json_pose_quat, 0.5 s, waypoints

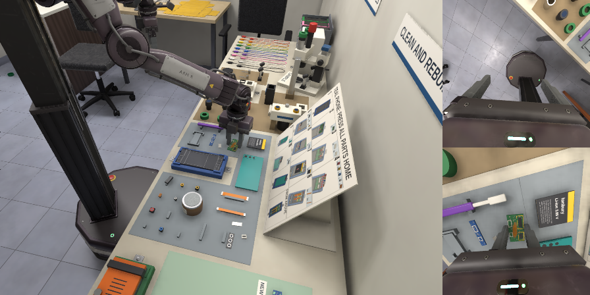R 481 -263 12, 0 0 -100, 76 -65 0, 33. L 268 149 236, 0 0 -100, 0 -100 0, 110. Base. Camera 200 -932 652, 24 70 -68, 95 -30 2
{"right": {"position": [0.481, -0.263, 0.012], "rotation": [0.002, 0.907, 0.420, -0.001], "gripper": 0.033}, "left": {"position": [0.268, 0.149, 0.236], "rotation": [0.000, 1.000, 0.000, -0.001], "gripper": 0.110}, "base": [0.000, 0.000, 0.000]}

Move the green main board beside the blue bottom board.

{"right": {"position": [0.429, -0.233, 0.032], "rotation": [0.001, 0.895, 0.446, -0.001], "gripper": 0.031}}
